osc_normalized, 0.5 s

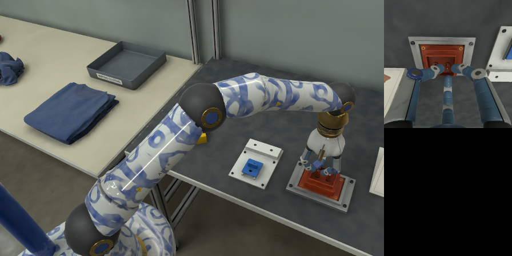R 629 -184 80, 1 -1 -100, 19 98 0, 17, tips 0 -17 146, 14 8 146, -15 8 146. Base. Camera 51 -419 810, 41 59 -69, 75 -65 -10

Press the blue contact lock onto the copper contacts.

[-0.256, 0.436, 0.217, 0.003, 0.003, 0.296, 0.70, 0.000, 0.000, 0.000, 0.000, 0.000, 0.000, 0.000, 0.000, 0.000, 0.000, 0.000, 0.000]
